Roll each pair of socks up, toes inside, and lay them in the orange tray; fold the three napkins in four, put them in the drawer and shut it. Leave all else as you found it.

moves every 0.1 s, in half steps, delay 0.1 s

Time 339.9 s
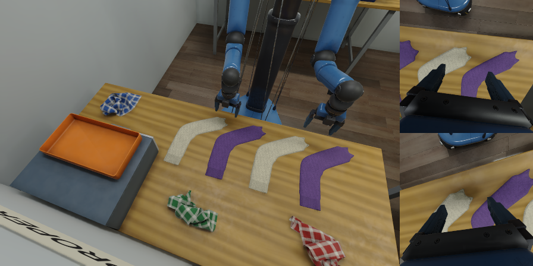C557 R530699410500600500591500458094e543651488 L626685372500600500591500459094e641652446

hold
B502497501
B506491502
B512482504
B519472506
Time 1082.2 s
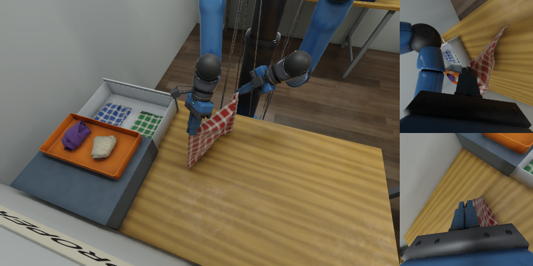C557 R490645344472586457449525582006e509648429 L536645391430570516537554424002e612658430

R514512481506500500500 L520514489497498497500
R516514480506500500500 L521514485495496496500
R521512479506498500500 L522512481495494496500
R523512479506498500500 L523512479493494496500
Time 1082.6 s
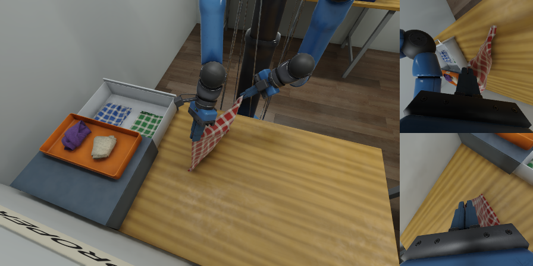C557 R493648339472588461449521584006e511646425 L541648388431572512539551423002e613658432

R523514478506498500500 L524514476493494496500
R524516476506496500500 L524516476493494496500
R526518474506496500500 L526518474495496496500
R528516475504496501500 L529518473497498497500
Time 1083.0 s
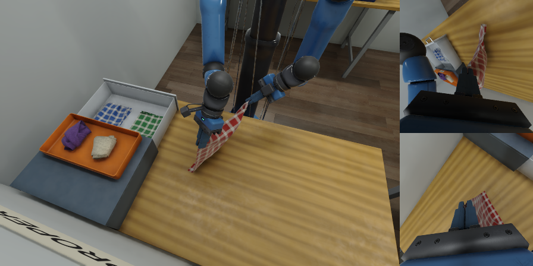C557 R498652334473590465447517583006e512644421 L546651383433574506544546423002e615658434

R528518475504496501500 L529520473
R529522473506496502500 L527522472498498499500
R529522473508496500500 L527524472
R529524473506496500500 L529526473
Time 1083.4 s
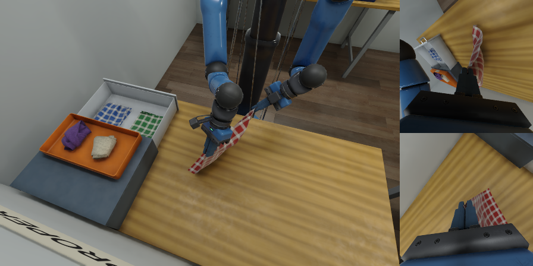C557 R504656328473591468445512583006e515642418 L552656377434575504545544422002e614658436

R529526473507496498500 L529526473499500498500
R527528472507496498500 L526528474497500495500
R527528472507496498500 L526530474498498493500
R528532475507496498500 L526530474496498493500
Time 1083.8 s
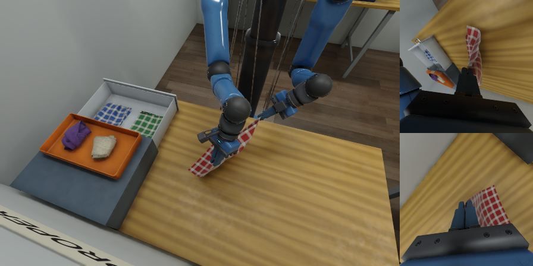C557 R510662322475593473443508582006e517638413 L558662371435576503546542422002e614658436

R526532474505496497500 L526532474496498491500
R526532476505496497500 L526534474498498487500
R525534478506496495500 L526534476496498484500
R524534476506496495500 L524534476496498484500
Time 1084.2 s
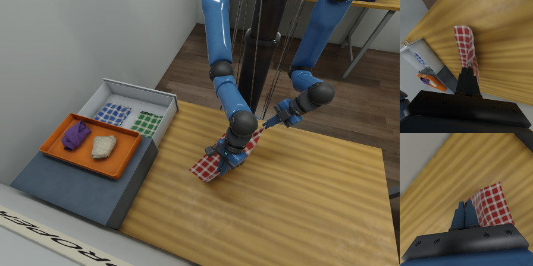C557 R516670317477595477441505580006e520634408 L564670365441581501550537422002e613658435

R524534476506496495500 L524536476494496486500
R523534478505496497500 L523536478491494487500
R523536479503496497500 L523536479491494489500
R522534481503496497500 L522534481490494491500
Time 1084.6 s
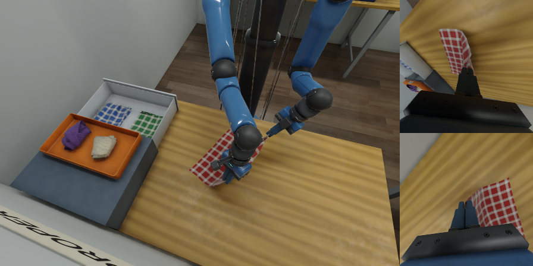C557 R521678311480596480438503579006e521628403 L569678360450586495556528422002e613658435

R517528484503496497500 L519530485490494493500
R514522487503498497500 L514524487491496493500
R509516490 L509516490495496494500
R506508493501498498500 L504510495
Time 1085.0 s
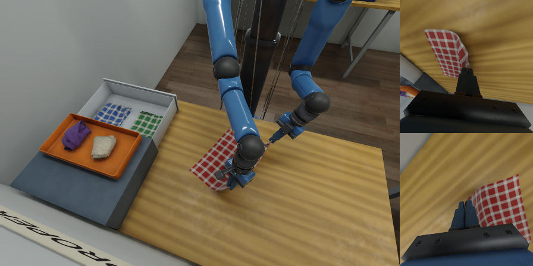C557 R525684308483597482437503578006e523622398 L573684357455588488560520422002e614658438

L501504498
R500500500 L500500500498500499500
hold
hold
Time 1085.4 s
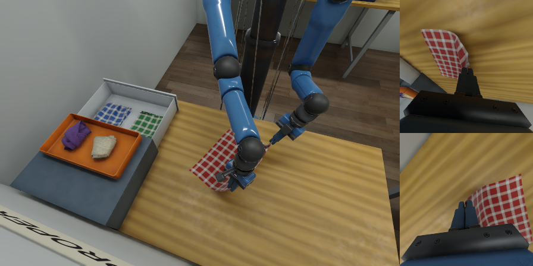C557 R525685307484597482436503577006e523620397 L573685356456589487561518423002e614658438

hold
hold
hold
hold
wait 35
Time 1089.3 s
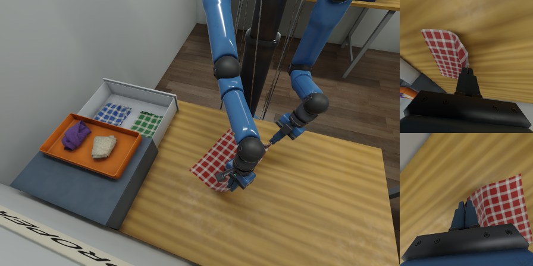C557 R525685307484597482436503577006e523620397 L573685356456589487561518423002e614658438

hold
hold
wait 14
R498500501 L499500502
R494502505501500498500 L496502505499500498500
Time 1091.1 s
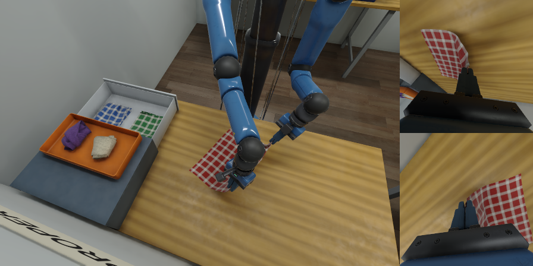C557 R525685307484597482436503577006e523620397 L573685356456589487561518423002e614658438

R491504508499500496500 L491504510497498495500
R488506511498500493500 L485504515498498493500
R483508514496500491500 L482506520496498491500
R480510517497498489500 L479510523495496490500
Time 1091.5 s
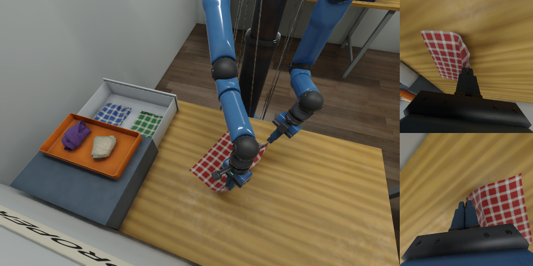C557 R523686309488598482437506577006e521623399 L571686358460590485562515423002e615657440

R477512521497498489500 L476512526495496488500
R477512522498498487500 L474510526495496488500
R474512524496498486500 L472510525495496488500
R472510525496498486500 L471512527496496486500
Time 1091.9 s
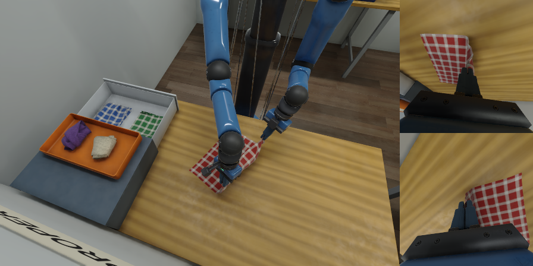C557 R518688314497598479436514576006e516631405 L565688364469593480566506425002e619657443

R471512527496498484500 L471512529494496486500
R471512527496498484500 L470510531494496486500
R471514529496498484500 L471512529494496486500
R469516529496500484500 L471516527494496486500
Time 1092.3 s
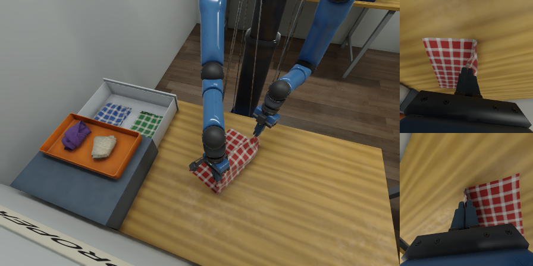C557 R512691320508597476437524574006e511638413 L559691370480595475568495427002e622657442

R469518527498500485500 L473518528496496486500
R472520525498498485500 L473518528496496486500
R472520523496498486500 L473520528496496486500
R472522525496498486500 L474522526494496486500
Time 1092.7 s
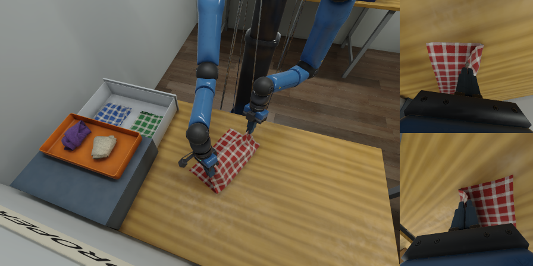C557 R505695325520594474440533573006e505642419 L553695376491595470569484430002e623657438

R474522524496498486500 L474522524494496486500
R477522522496498486500 L476522524496496486500
R477524522498498487500 L477522522496496486500
R477524521498500487500 L479524521497496489500
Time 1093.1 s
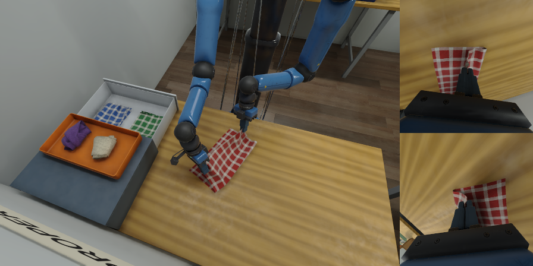C557 R500700331530591471443541571006e502645425 L547700382503594466569474433002e619658434

R480522517497500489500 L480524519497496489500
R482522518497498489500 L483522516497498489500
R485522516496498491500 L485520515496498491500
R485520515498500491500 L485518515496498493500
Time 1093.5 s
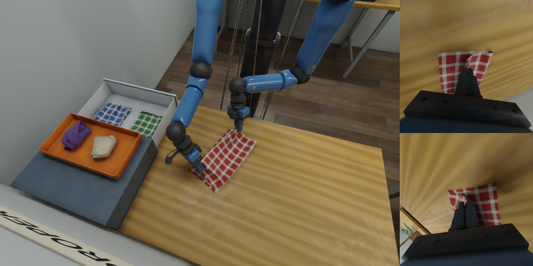C557 R495705335538587470446548570006e498646427 L543705385512592464568466435002e613658431

R488518511498500493500 L488518513500498494500
R491514510497498495500 L491516510503498497500
R491512508499500496500 L491514508505498497500
R492510506499500496500 L494512507505498497500
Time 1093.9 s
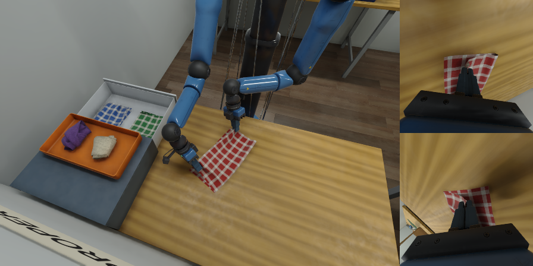C557 R493709337543585469448552568006e497647429 L541709388516592464568463436002e609658430

R495508503 L496506505
R497504503 L498504501502500499500
R499500502
L500500500
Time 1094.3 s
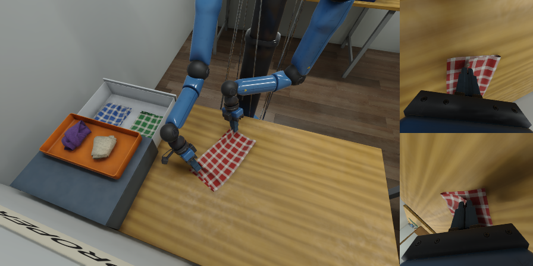C557 R492711338544584468449552568006e496647429 L540711389517593467568464436002e607658429

hold
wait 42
R500502500 L499502502
R498506499 L499506504
R498510501 L496512505
